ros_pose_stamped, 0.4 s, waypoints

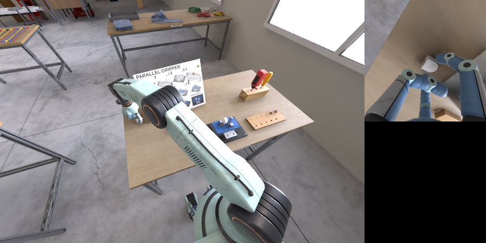R 581 321 27, 0 1 -100, 21 -98 -1, 43, tips 0 28 102, 26 15 147, -26 15 147. Base. Camera 41 187 658, 55 -19 -81, -32 -95 0
pose: {position: {x: 0.5808, y: 0.3207, z: 0.0271}, orientation: {x: -0.994, y: -0.106, z: 0.000, w: 0.003}}
gripper: {position: 0.0432}
thumb: {thumb_x: 0.0000, thumb_y: 0.0283, thumb_z: 0.1022}
index: {index_x: 0.0263, index_y: 0.0155, index_z: 0.1469}
middle: {middle_x: -0.0261, middle_y: 0.0147, middle_z: 0.1470}
base: {forward: 0.0000, left: 0.0000, turn_left: 0.000}

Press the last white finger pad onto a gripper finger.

pose: {position: {x: 0.5809, y: 0.3206, z: 0.0164}, orientation: {x: -0.994, y: -0.106, z: -0.001, w: 0.003}}
gripper: {position: 0.0436}
thumb: {thumb_x: 0.0000, thumb_y: 0.0282, thumb_z: 0.1028}
index: {index_x: 0.0265, index_y: 0.0155, index_z: 0.1468}
middle: {middle_x: -0.0263, middle_y: 0.0147, middle_z: 0.1469}
base: {forward: 0.0000, left: 0.0001, turn_left: 0.000}
